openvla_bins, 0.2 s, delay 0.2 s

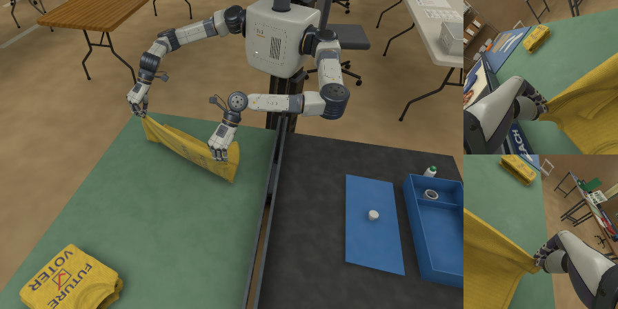R -385 -176 1306, 1 70 71, -61 57 -55, 0, tips 15 42 125, 22 53 126, 4 52 127, -12 47 122, -28 49 110. L -51 6 1125, 1 70 71, 61 -57 55, 0, tips 17 -39 126, 21 -53 126, 3 -50 126, -12 -47 122, -28 -49 110. Camera 1769, 0 -70 -71

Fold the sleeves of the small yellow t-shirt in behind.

123 139 129 129 128 127 0 128 128 128 128 128 128 128 128 128 128 128 128 128 128 128 123 139 129 128 128 128 0 128 128 128 128 128 128 128 128 128 128 128 128 128 128 128
